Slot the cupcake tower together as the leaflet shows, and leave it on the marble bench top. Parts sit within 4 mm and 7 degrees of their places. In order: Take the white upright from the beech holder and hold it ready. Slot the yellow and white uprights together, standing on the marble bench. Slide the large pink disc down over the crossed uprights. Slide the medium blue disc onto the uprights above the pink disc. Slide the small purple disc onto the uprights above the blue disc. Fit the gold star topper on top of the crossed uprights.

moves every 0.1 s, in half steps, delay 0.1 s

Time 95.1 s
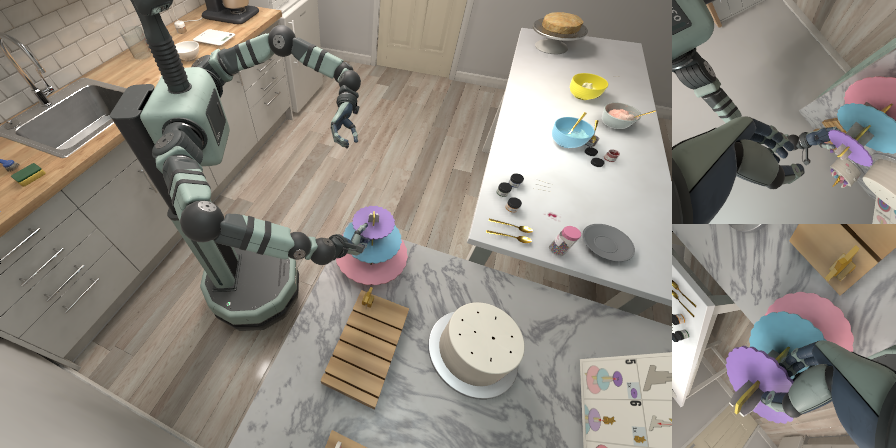C552 R516703402555499583514599492031t513516605i518560605m503559605r489557602e421643366 L507667461548539421588481544019t513477605i518445605m504445605r489444602e452623537

Rt500494500r500509500
Rt500498500
hold
R495498497
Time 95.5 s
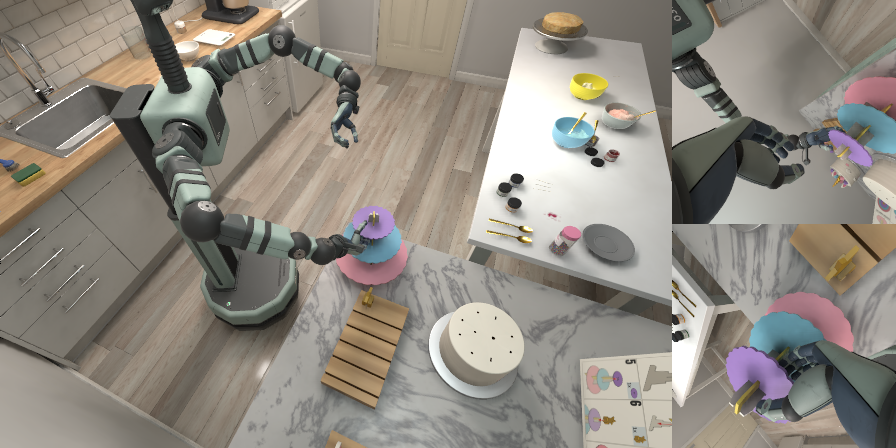C552 R516703402555499583514599492050t513508605i518570605m503570605r490570602e421643366 L507667461548539421588481544019t513477605i518445605m504445605r489444602e452623537

R480498475
R463498452
R458498443497498497500
R463498442492496496500
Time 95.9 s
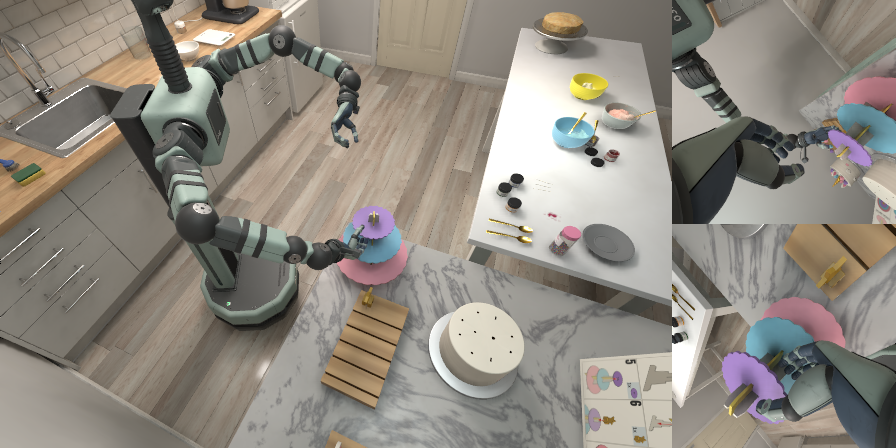C552 R513704397555499583514599492050t513508605i518570605m503570605r489571602e417643364 L507667461548539421588481544019t513477605i518445605m504445605r489444602e452623537

R477502447482488494500
R492506452471480490500
R505508459462476485500
R511510460458472483500
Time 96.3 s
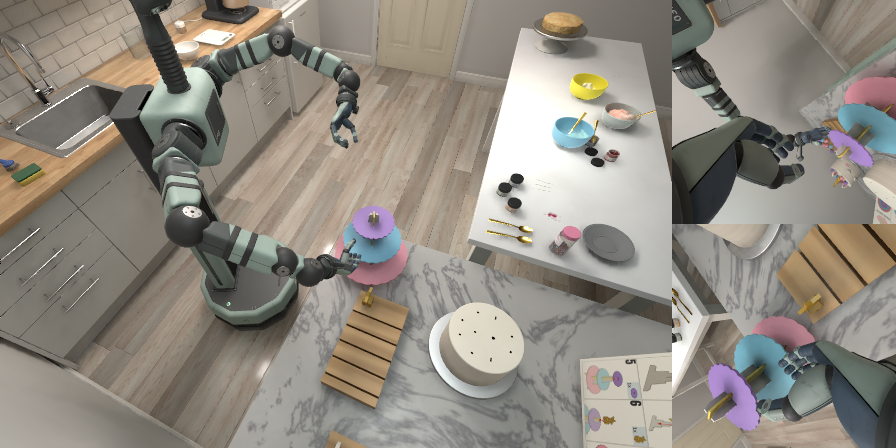C552 R508705385549507587520596481050t513508605i518570605m503570605r489571602e415642363 L507667461548539421588481544019t513477605i518445605m504445605r489444602e452623537

R512510461455472483500
R511510463455472483500
R511508463455472483500
R511508463455470483500
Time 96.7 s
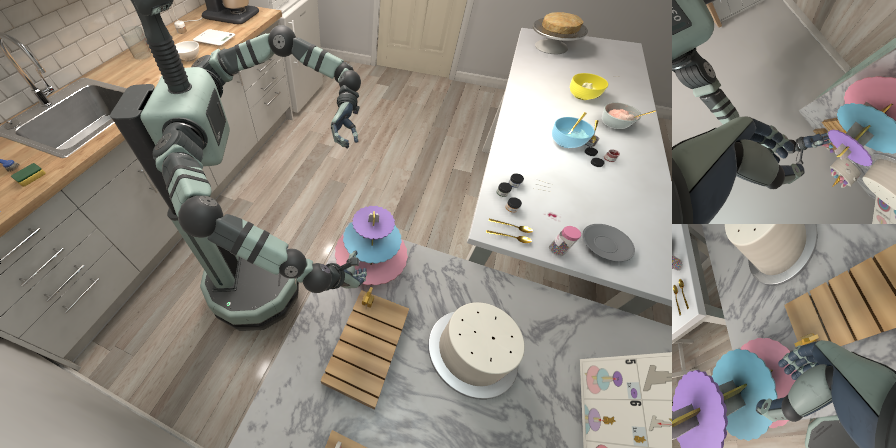C552 R510708376533530590538582458050t513508605i518570605m503570605r489571602e422639367 L507667461548539421588481544019t513477605i518445605m504445605r489444602e452623537

R511510463453470481500
R509510464453470481500
R510510465455472483500
R509510467455472483500
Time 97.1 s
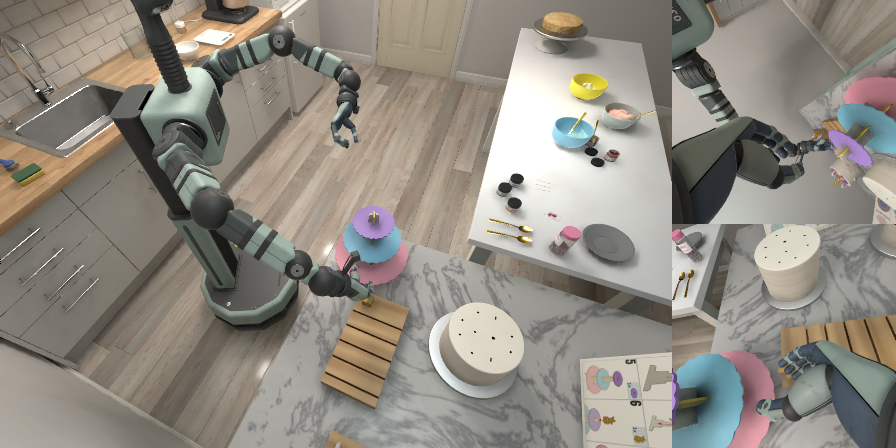C552 R513712367519556581559559445050t513508605i518570605m503570605r489571602e428637371 L507667461548539421588481544019t513477605i518445605m504445605r489444602e452623537

R505516475455472483500
R504522483453472481500
R501530494453472481500
R498536501455470483500
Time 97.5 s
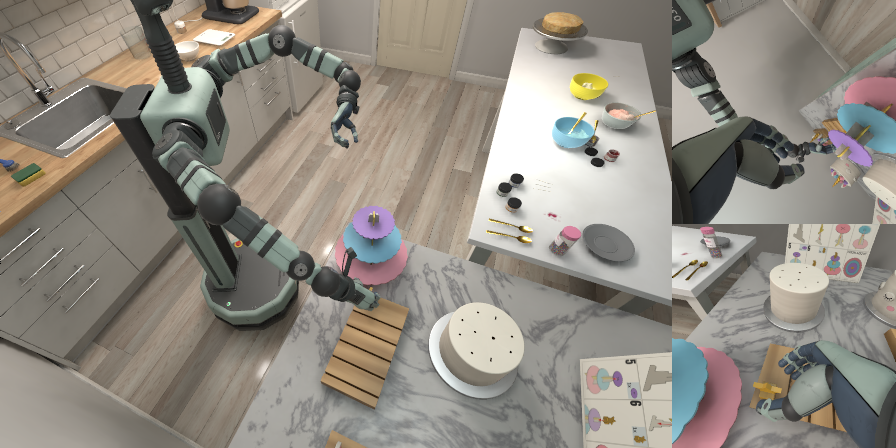C552 R515717360513578561577531444050t513508605i518570605m503570605r489571602e431637373 L507667461548539421588481544019t513477605i518445605m504445605r489444602e452623537

R498540507455470483500
R496538508456474484500
R497522505473484489500
hold
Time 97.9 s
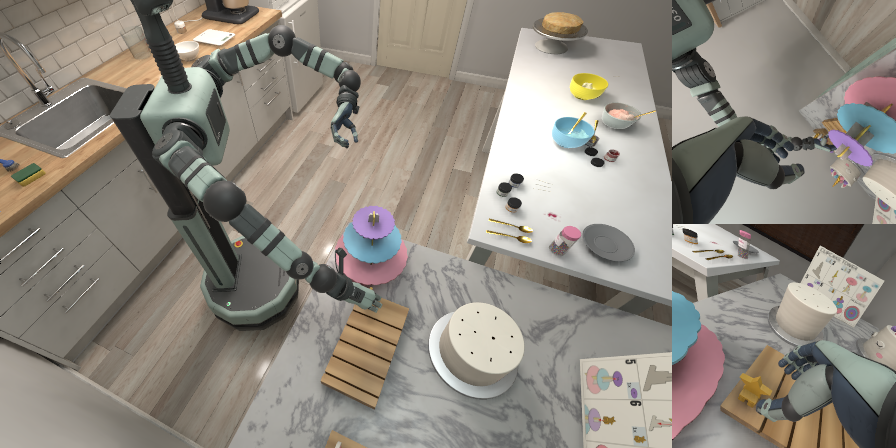C552 R515726360513593535590504456050t513508605i518570605m503570605r489571602e434637375 L507667461548539421588481544019t513477605i518445605m504445605r489444602e452623537

R496500501
hold
R499502506
R507532518
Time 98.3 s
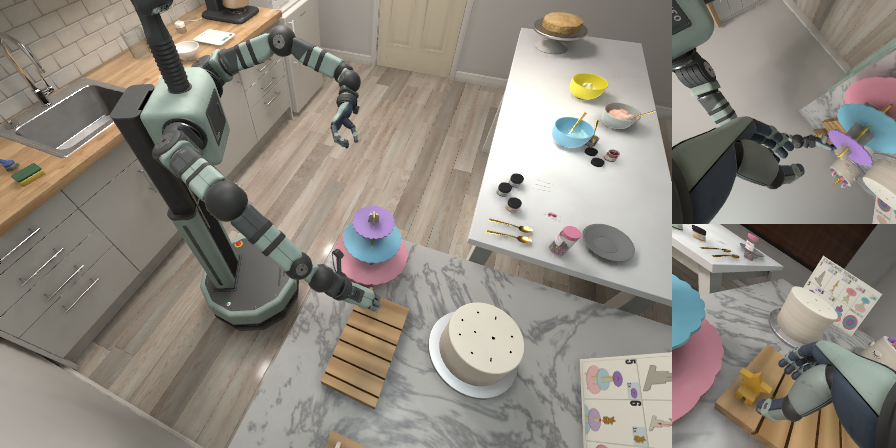C552 R515727360514594532591500458050t513508605i518570605m503570605r489571602e434637375 L507667461548539421588481544019t513477605i518445605m504445605r489444602e452623537

R513564528500500503500
R511574529
R509562526
R503534516
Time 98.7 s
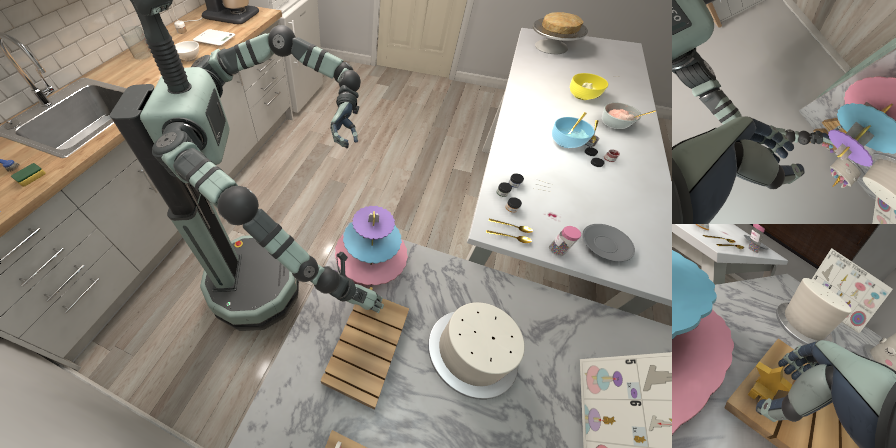C552 R517739364513594532591502458050t513508605i518570605m503570605r489571602e439646379 L507667461548539421588481544019t513477605i518445605m504445605r489444602e452623537

hold
hold
hold
hold
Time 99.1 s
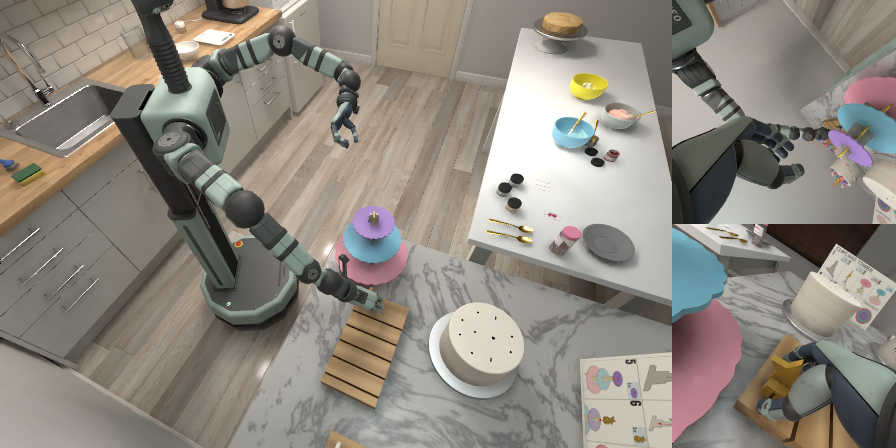C552 R518743366513594532591502458050t513508605i518570605m503570605r489571602e440650380 L507667461548539421588481544019t513477605i518445605m504445605r489444602e452623537

R497498503
R497498503t500504500i500496500m500497500r500497500
Rt500506500i500495500m500495500r500495500
Ri500495500m500495500r500495500
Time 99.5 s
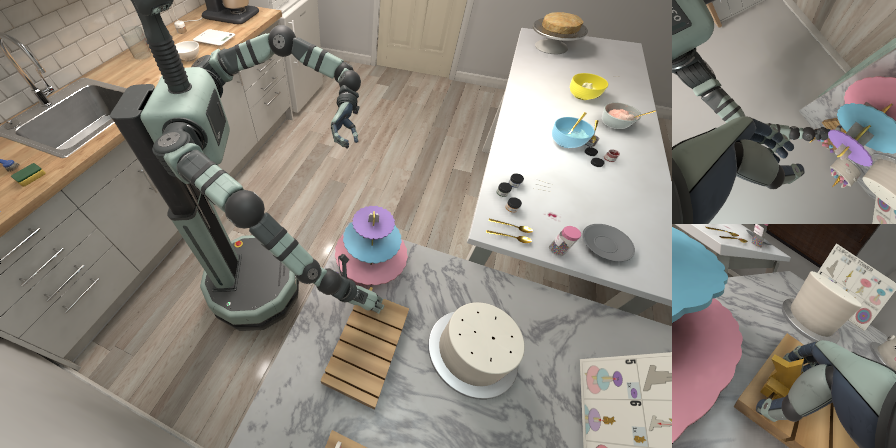C552 R518743366513594532591502458049t513509605i518569605m503570605r489570602e440650380 L507667461548539421588481544019t513477605i518445605m504445605r489444602e452623537

Rt500505500i500495500m500495500r500495500
Rt500504500i500495500m500495500r500495500
Rt500504500i500495500m500495500r500495500
Rt500504500i500495500m500495500r500495500
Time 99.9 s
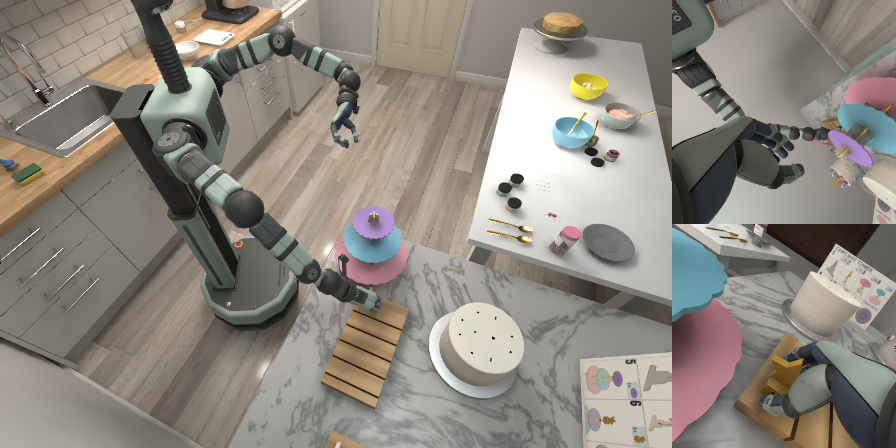C552 R518743366513594532591502458035t513515605i518563605m503563605r489564602e440650380 L507667461548539421588481544019t513477605i518445605m504445605r489444602e452623537

Rt500504500i500495500m500495500r500494500
Rt499504500i500495500m500495500r500494500
Rt500501500i500499500m501500500r500494500
Rt500505499i500498500m500500499
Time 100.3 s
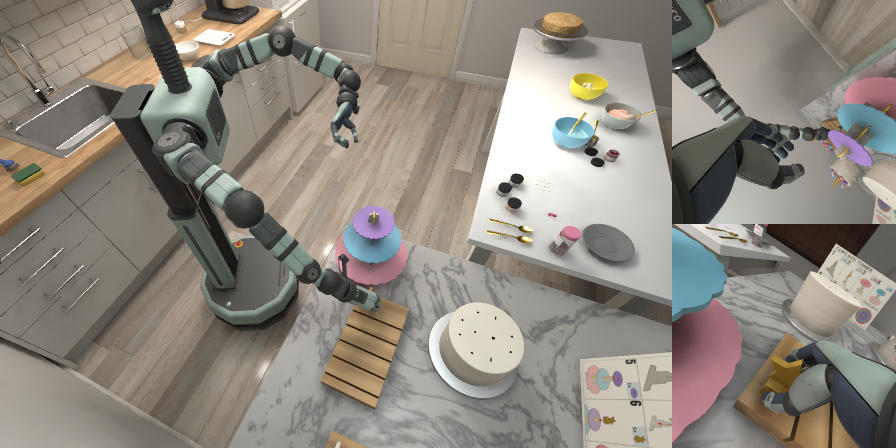C552 R518743366513594532591502458028t513518605i518558606m503558605r489557602e440650380 L507667461548539421588481544019t513477605i518445605m504445605r489444602e452623537

Rt500511498i500496499m500499499r500498499
Rt500510498r500498499
Rt500510498i500495499m500497500
R497480503r500499500
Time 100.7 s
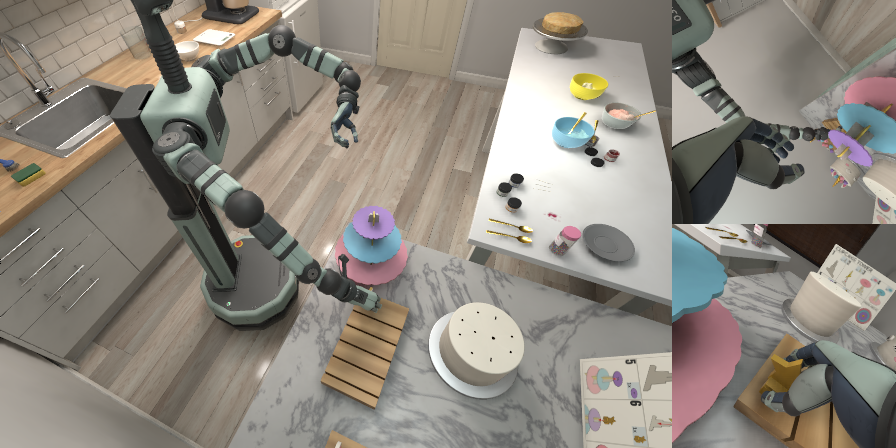C552 R518743366513594532591502458027t513519605i518557606m503558605r489555602e440650380 L507667461548539421588481544019t513477605i518445605m504445605r489444602e452623537

R497450503500504500500
R497422503499512498500t499509498r501498499e483434488
R495402504499522498500
R493392504500532500500
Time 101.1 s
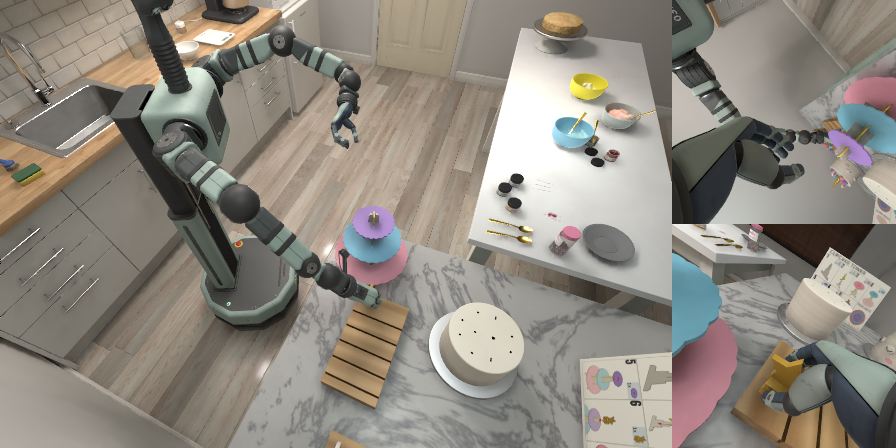C552 R518735366515594531589501454026t513519605i518557606m503558606r489555603e438641379 L507667461548539421588481544019t513477605i518445605m504445605r489444602e452623537

R495382504500540500500
R497380505500544500500t500511498i499494499m500497499r500499500
R498382510500546500500t500512497i499493498m500496498
R499394527500548500500t500513497
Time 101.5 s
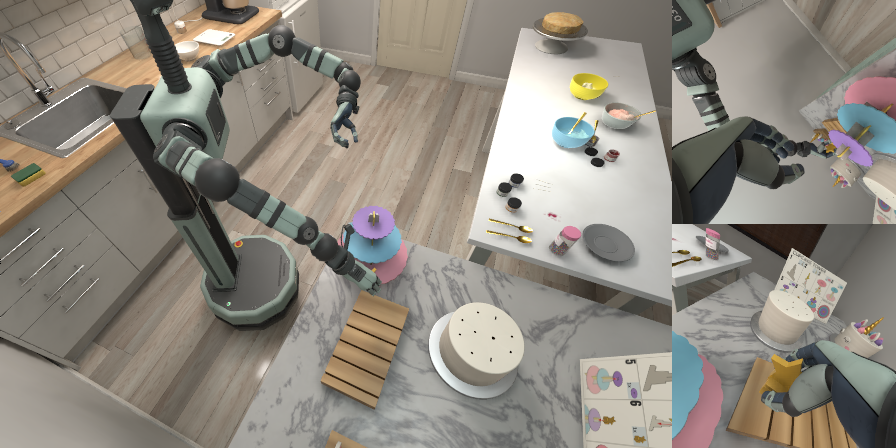C552 R518711366523594526573501432026t513519605i518557606m503557605r490555602e432622379 L507667461548539421588481544019t513477605i518445605m504445605r489444602e452623537

R504412551498548501500r500498499
R508434579498546501500
R512452602500546500500
R513462616500548500500
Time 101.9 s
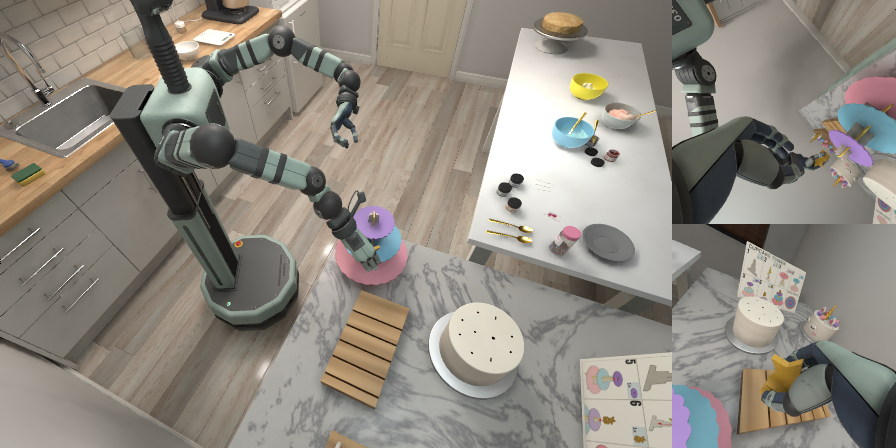C552 R519692375530594517546501411026t513519604i517557605m503557605r489555602e434609391 L507667461548539421588481544019t513477605i518445605m504445605r489444602e452623537

R511464620500548500500
R513464619500546500500
R510464616500546500500
R507474593500538500500
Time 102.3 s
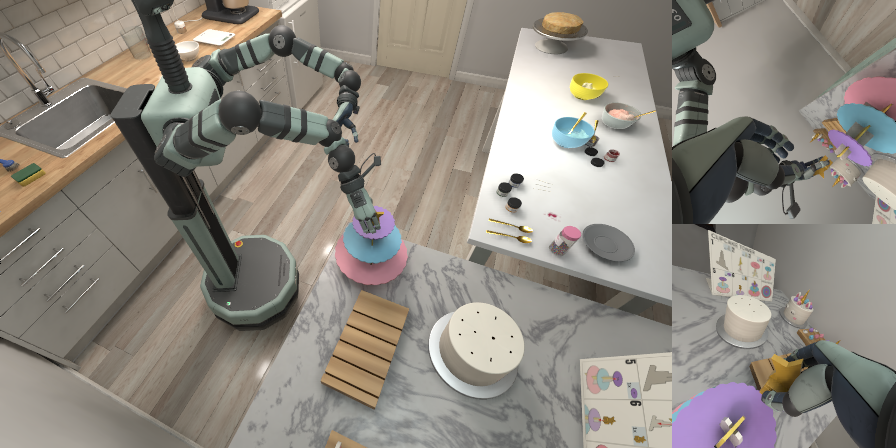C552 R522685399534594505513501401026t513519604i517557605m503557605r489555602e445606415 L507667461548539421588481544019t513477605i518445605m504445605r489444602e452623537

R501488548
R498496510
R495498494500500500500
hold
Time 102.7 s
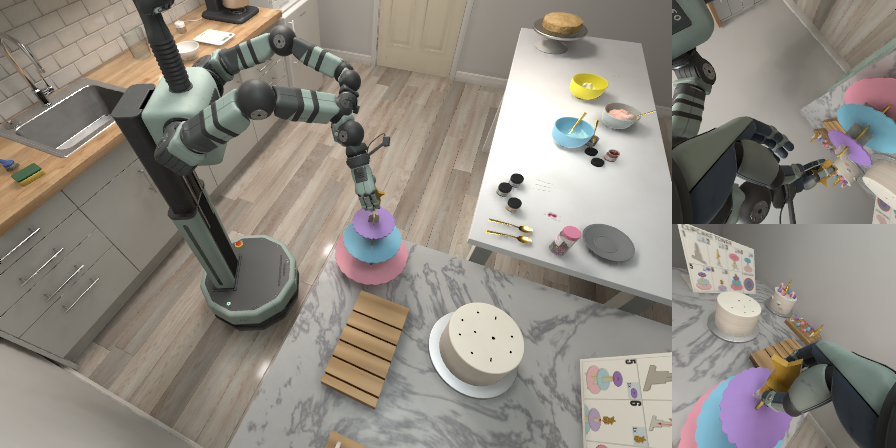C552 R523682411534594499496501400026t513519604i517557605m503557605r489555602e449609428 L507667462548539421588481544019t513477605i518445605m504445605r489444602e452623537

R499506498497498503500
R503518500492496506500
R504526502489496512500
R504528499487496513500
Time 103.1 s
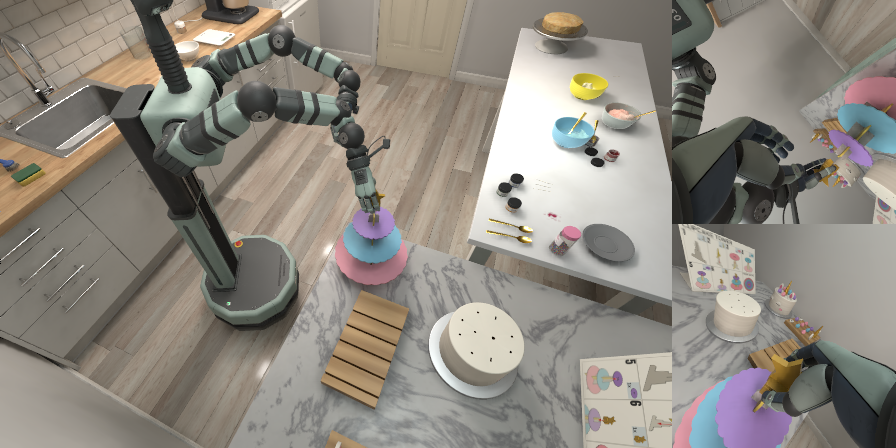C552 R523684410532595497498498400026t513519604i517557605m503557605r489555602e450611430 L507667461548539421588481544019t513477605i518445605m504445605r489444602e452623537

R502522499492496509500
R497510500495498504500
hold
hold
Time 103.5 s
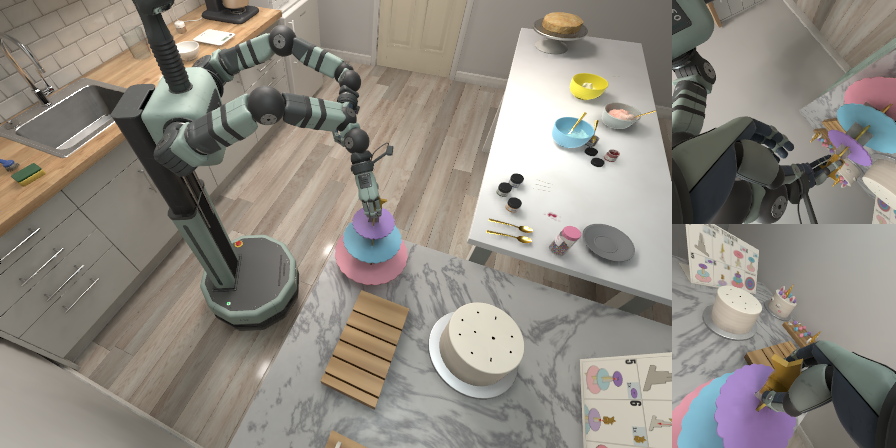C552 R524689410525596492500492400026t513519604i517557605m503557605r489555602e453616434 L507667461548539421588481544019t513477605i518445605m504445605r489444602e452623537

R496498498t499512497r501499500
hold
hold
R497500497
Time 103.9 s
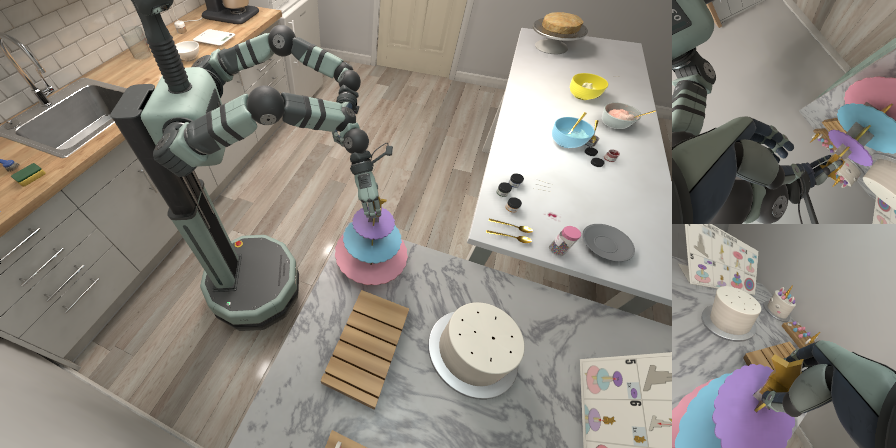C552 R524688410525596492500491400026t513519604i517557605m503557605r490556602e453616434 L507667461548539421588481544019t513477605i518445605m504445605r489444602e452623537

hold
hold
hold
R497498505503502500500
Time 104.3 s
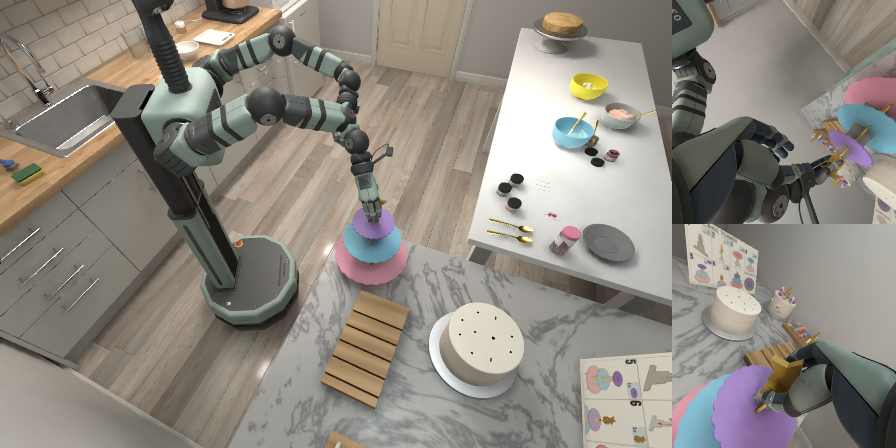C552 R524689409525596492500492400026t513519604i517557605m503557605r490556602e453616434 L507667461548539421588481544019t513477605i518445605m504445605r489444602e452623537

R496496508
hold
hold
hold
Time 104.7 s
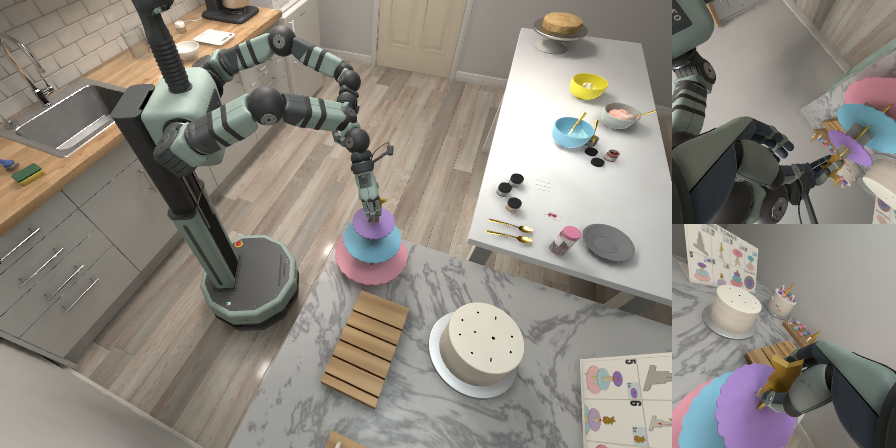C552 R524688410525597493499493400026t513519604i517557605m503557605r490556602e453616434 L507667461548539421588481544019t513477605i518445605m504445605r489444602e452623537

hold
hold
R496498501
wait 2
R496504501502498499500
R494508499502496499500
R495506497
R493502498
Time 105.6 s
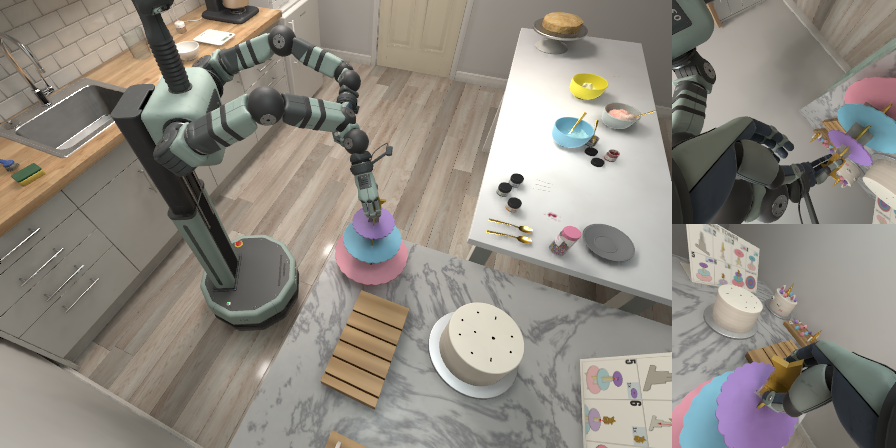C552 R524689410526596494501493400026t513519604i517557605m503557605r490556602e453616433 L507667461548539421588481544019t513477605i518445605m504445605r489444602e452623537

R492500496
R492498496500500497500
R492500496505500493500
R492502496510500490500
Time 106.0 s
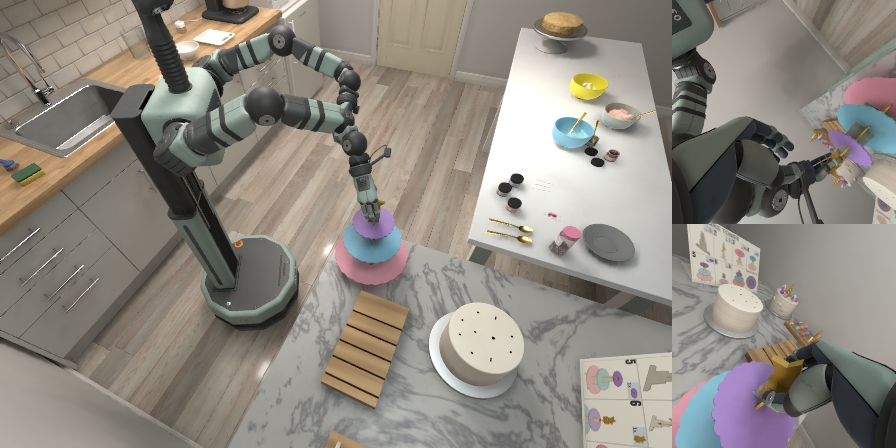C552 R523690409526596494501494400026t513519604i517557605m503557605r490556602e452615432 L507667461548539421588481544019t513477605i518445605m504445605r489444602e452623537

R495506497513500487500
R497508500513500487500
R498506501508500491500
hold
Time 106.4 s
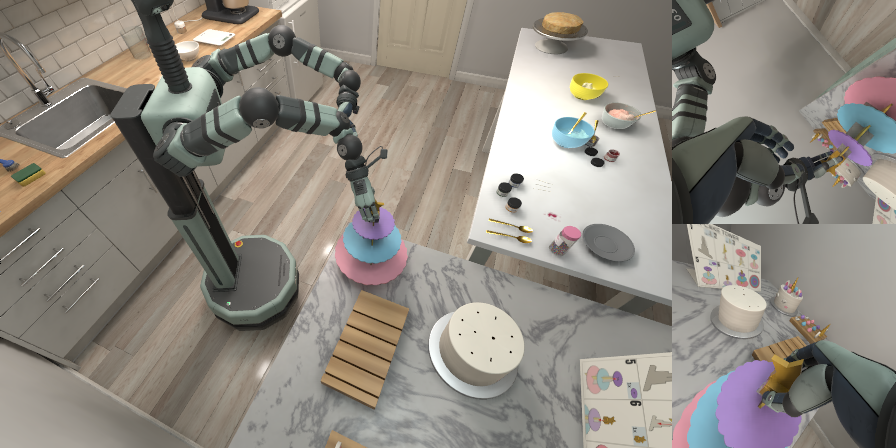C552 R523691409534594502501502400026t513519604i517557605m503557605r490556602e450612425 L507667461548539421588481544019t513477605i518445605m504445605r489444602e452623537

R497498503
hold
R497500503
R497510503
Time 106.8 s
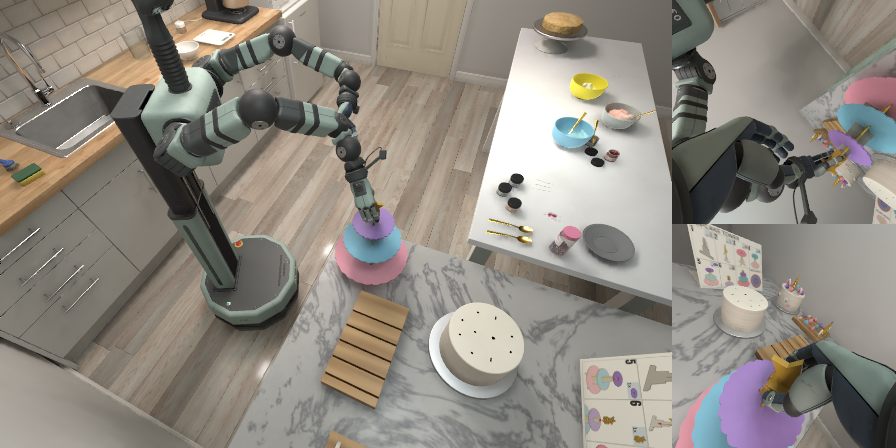C552 R523692409536593503501503400026t513519604i517557605m503557605r490556602e450612424 L507667461548539421588481544019t513477605i518445605m504445605r489444602e452623537

R498520504499500498500t501512497r500499500
R498516504
hold
hold
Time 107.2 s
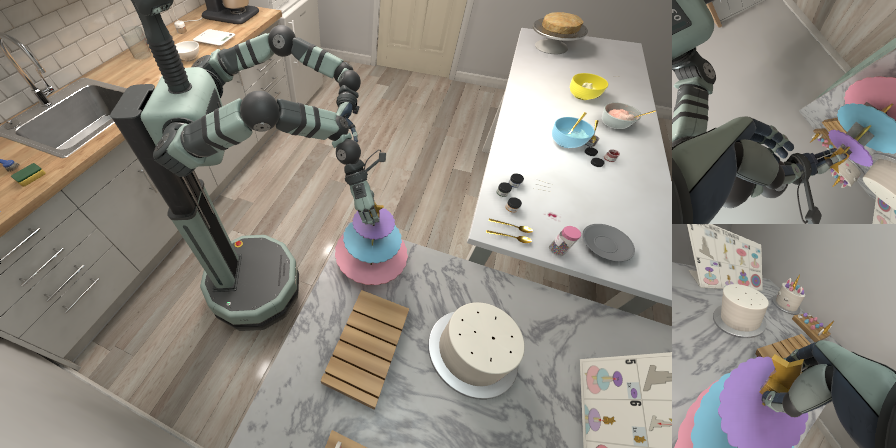C552 R523694409537593502501502400026t513519604i517557605m503557604r490556602e451614424 L507667461548539421588481544019t513477605i518445605m504445605r489444602e452623537

R500504503500502503500
R501506504499502506500
hold
R498504504500500503500
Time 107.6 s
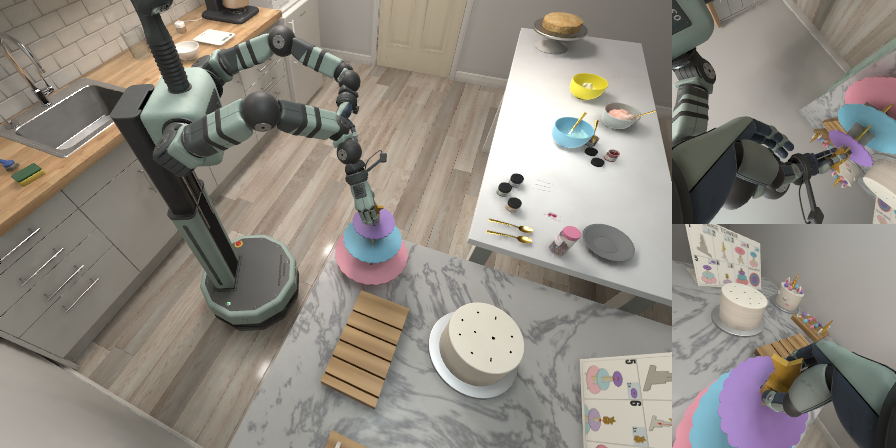C552 R523695410535594501500502400026t513519604i517557605m503557604r490556602e452615426 L507667461548539421588481544019t513477605i518445605m504445605r489444602e452623537

hold
hold
Rt500509499i500494499m500497500
Rt500503500i500498500m500499500
Rt500499500i500501500m500500499r500501500
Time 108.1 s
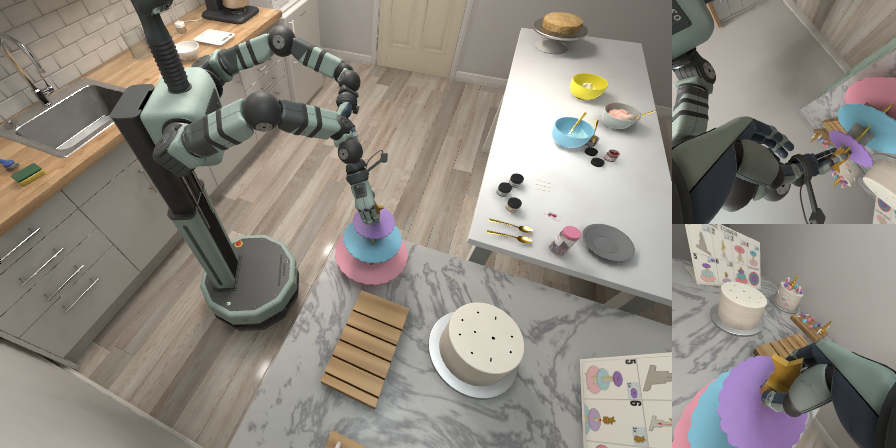C552 R523695410534594501499501400026t513519604i518557606m503558605r490556602e452615426 L507667461548539421588481544019t513477605i518445605m504445605r489444602e452623537

Rm500501500
Rt500499500i500501500m500501500r500501500
Ri500501500m500501500r500502500
Rt500497500i500503500m500503500r500503500
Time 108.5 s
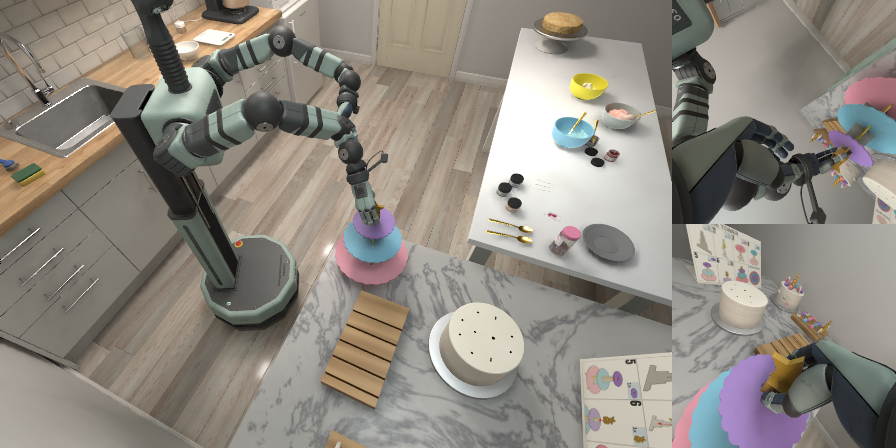C552 R524695410534594501500501400030t514517604i518559606m503559605r489557603e452615426 L507667461548539421588481544019t513477605i518445605m504445605r489444602e452623537

Rt500494500i500508500m500507500r500508500
Rt499491500i500510500m501512500r500511500
Rt499494500r500510500
Rm500504501
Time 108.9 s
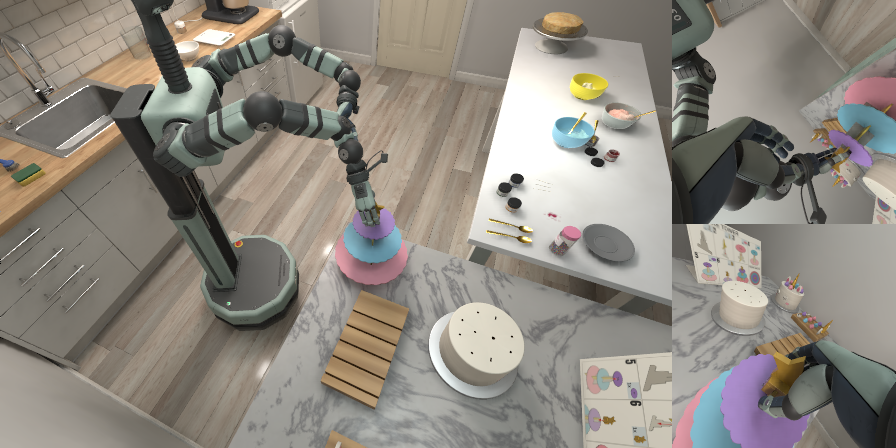C552 R524695410534594501500502400046t513511605i518568606m503569605r489567603e452615426 L507667461548539421588481544019t513477605i518445605m504445605r489444602e452623537

hold
R494494499t500499500
R487474500m500499500
R480452501
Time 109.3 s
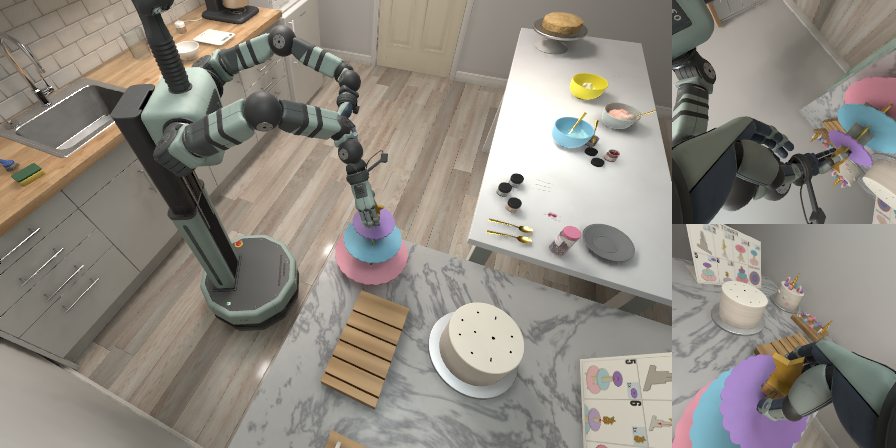C552 R523695410534594501500501400049t513509604i518570606m503571606r489571603e452615426 L507667461548539421588481544019t513477605i518445605m504445605r489444602e452623537

R474438500
R473438499
R469442494
R460448486
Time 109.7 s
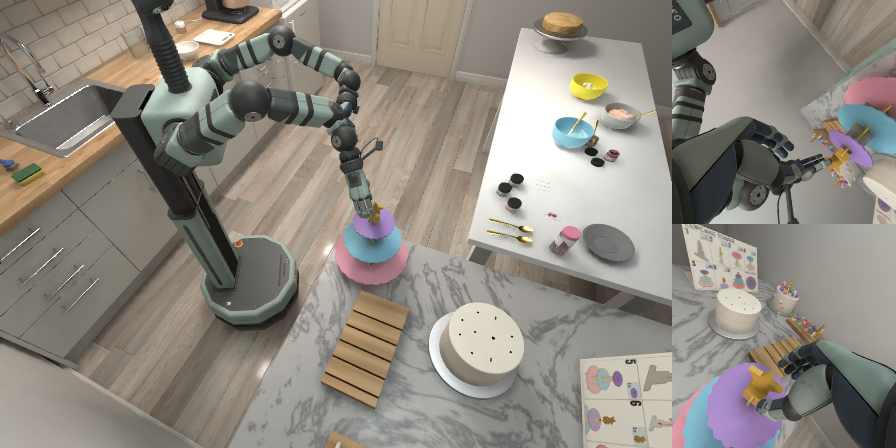C552 R519682410534594501500501400050t513508604i518570606m503570605r489571603e447607424 L507667461548539421588481544019t513477605i518445605m504445605r489444602e452623537

R443456472
R429466458
R416472445e439454452
R416476445
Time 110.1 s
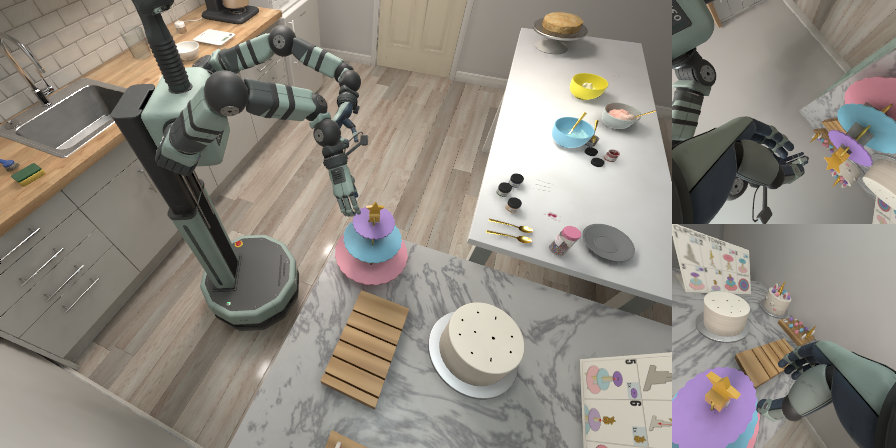C552 R506674403534594501500501400050t513508604i518570606m503570605r489571603e437597416 L507667461548539421588481544019t513477605i518445605m504445605r489444602e452623537

R445486468
R478496489
hold
hold
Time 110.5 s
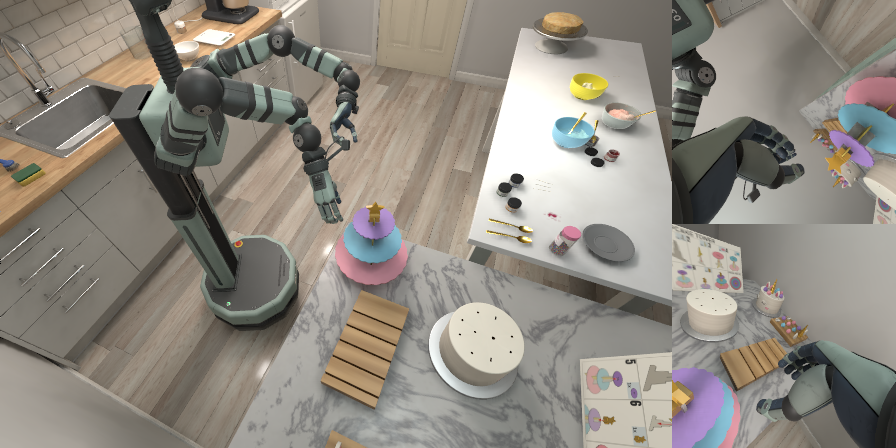C552 R497672396534594501500502400050t513508604i518570606m503570605r489571603e428591409 L507667461548539421588481544019t513477605i518445605m504445605r489444602e452623537

hold
hold
R494494502
hold
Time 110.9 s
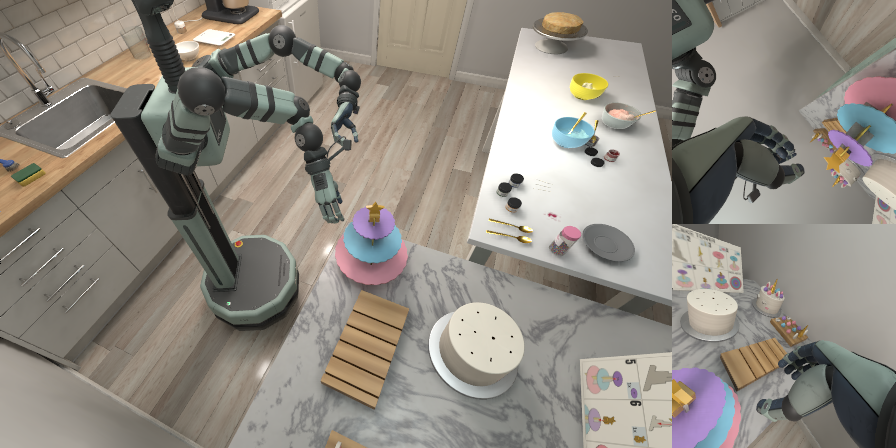C552 R497672396534594501500501400050t513508604i518570606m503570605r489571603e428591409 L507667461548539421588481544019t513477605i518445605m504445605r489444602e452623537

hold
hold
hold
hold
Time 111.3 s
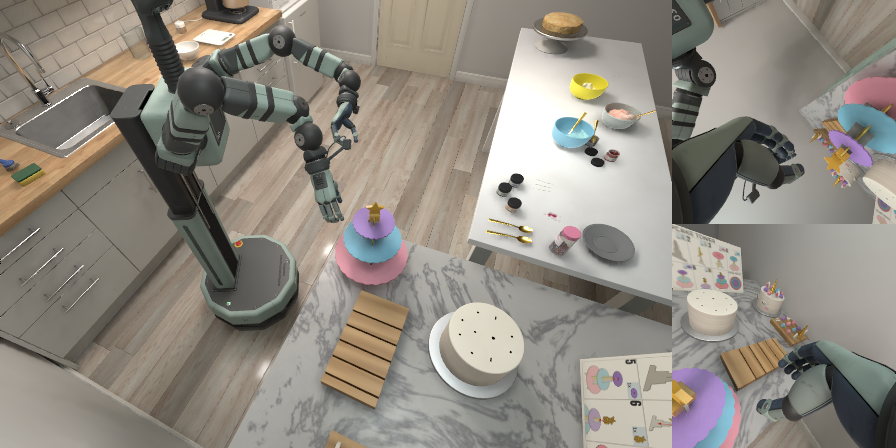C552 R497671397534594501500501400050t513508604i518570606m503570605r489571603e428591409 L507667461548539421588481544019t513477605i518445605m504445605r489444602e452623537

hold
hold
hold
hold
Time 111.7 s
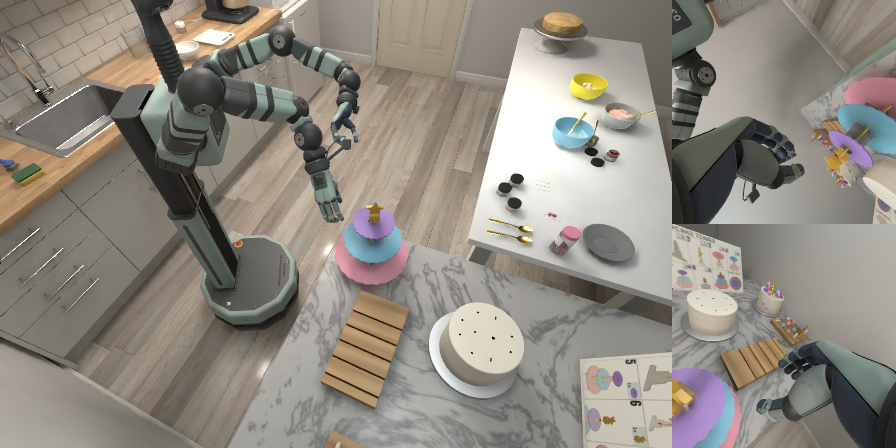C552 R497671396534594501500501400050t513508604i518570606m503570605r489571603e428591409 L507667461548539421588481544019t513477605i518445605m504445605r489444602e452623537

hold
hold
hold
hold
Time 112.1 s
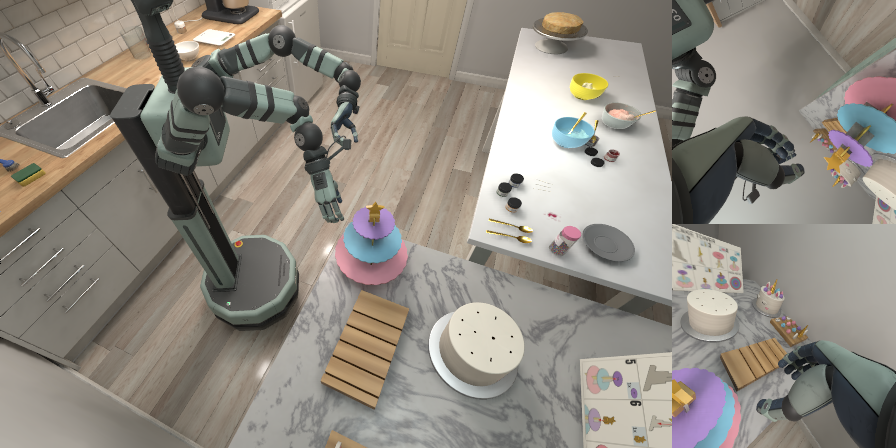C552 R497671396534594501500501400050t513508604i518570606m503570605r489571603e428591409 L507667461548539421588481544019t513477605i518445605m504445605r489444602e452623537

done
